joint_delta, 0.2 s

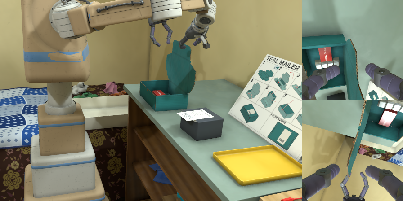R joints 108 35 -102 78 -38 37 -31, 528 -102 1107, 17 77 -62, -96 0 -26, 36, tips 0 -27 146, 0 26 147. L joints 122 25 -115 81 -59 27 -25, 518 175 1066, 22 -30 -93, 97 7 21, 35, tips 0 26 146, 0 -26 147. Torso joints 504. Base. Camera -77 -1314 1336, 33 88 -34, 94 -33 5

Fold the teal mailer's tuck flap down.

R480479504494512478504501t500500500i500501500 L500501500502500499501501t500500500i500500500 B500500500
